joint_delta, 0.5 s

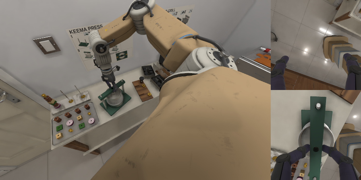R joints 103 37 -123 96 -64 8 -24, 406 -310 167, 0 0 -100, -99 15 0, 23, tips 0 -20 145, 0 19 146. L joints -23 140 16 110 -56 36 -130, 346 418 345, 0 0 -100, 0 -100 0, 126, tips 0 75 146, 0 -74 147. Torso joints 648. Base. Head -56 52. Camera 58 -62 660, 34 -51 -79, -83 -56 0

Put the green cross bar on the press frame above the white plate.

R500501500501501499499515t500493500i500508500 B500500500
